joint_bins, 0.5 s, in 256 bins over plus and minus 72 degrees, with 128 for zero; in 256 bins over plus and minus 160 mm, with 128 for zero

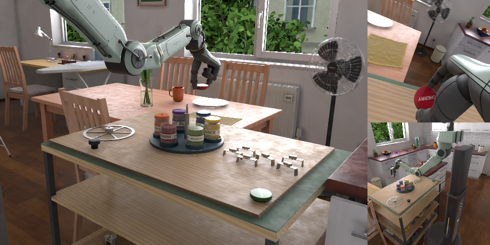R joints -8 41 68 -1 -70 20, 840 130 201, 4 20 -98, 99 -15 1, 32, tips 20 21 148, 20 90 150, 8 54 76, -13 51 68. Torso joints 772. Base. Camera -305 -811 457, 71 65 -27, 67 -74 1

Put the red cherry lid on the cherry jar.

128 99 174 128 111 128 38 128 128 128 128 128 128 128 128 128 128 128 128 128 128 128 128
